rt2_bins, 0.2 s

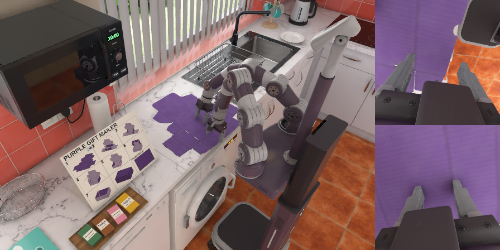R 536 -31 929, 0 31 -95, 100 -1 0, 55. L 365 46 960, 8 0 -100, -100 0 -8, 80. Base. Camera -305 1007 2137, 49 -54 -69, -72 -69 2

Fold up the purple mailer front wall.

0 127 137 128 128 128 128 106 128 128 128 128 128 128 38 128 128 128
